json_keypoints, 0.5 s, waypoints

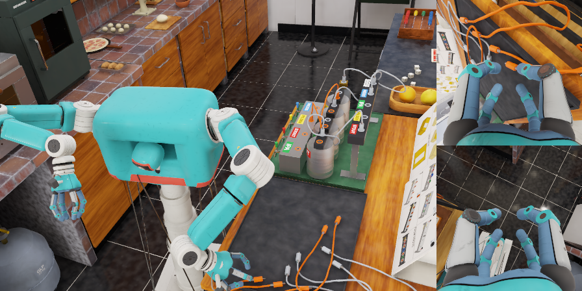R 452 -129 231, 57 19 -80, -33 -83 -44, 37, tips 0 -25 123, 24 0 123, 0 25 123, -25 0 123. L 463 396 74, -30 62 -73, 79 -26 -55, 36, tips 0 25 123, 25 0 123, 0 -25 123, -25 0 123. Base. Camera 1228 635 1138, -76 -26 -59, -24 96 -11
{"right": {"points": [383.1, -151.9, 327.0, 461.0, -105.0, 243.7, 442.1, -152.3, 218.7], "thumb": [0.0, -25.1, 123.2], "index": [24.2, 0.0, 122.9], "middle": [0.0, 25.2, 123.1], "ring": [-24.6, 0.0, 123.3]}, "left": {"points": [498.2, 321.7, 161.5, 484.7, 388.3, 58.7, 440.4, 403.0, 89.3], "thumb": [0.0, 24.5, 123.0], "index": [25.1, 0.0, 123.1], "middle": [0.0, -24.7, 123.1], "ring": [-25.0, 0.0, 123.1]}, "base": [0.0, 0.0, 0.000]}

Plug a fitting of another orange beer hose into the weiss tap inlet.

{"right": {"points": [383.6, -152.1, 326.8, 461.4, -105.2, 243.5, 442.5, -152.5, 218.5], "thumb": [0.0, -25.2, 123.1], "index": [24.4, 0.0, 123.0], "middle": [0.0, 24.9, 123.0], "ring": [-24.5, 0.0, 123.3]}, "left": {"points": [477.3, 353.3, 137.4, 463.2, 417.8, 33.3, 418.1, 432.2, 63.5], "thumb": [0.0, 24.2, 123.4], "index": [24.6, 0.0, 122.9], "middle": [0.0, -24.9, 122.7], "ring": [-24.9, 0.0, 123.1]}}
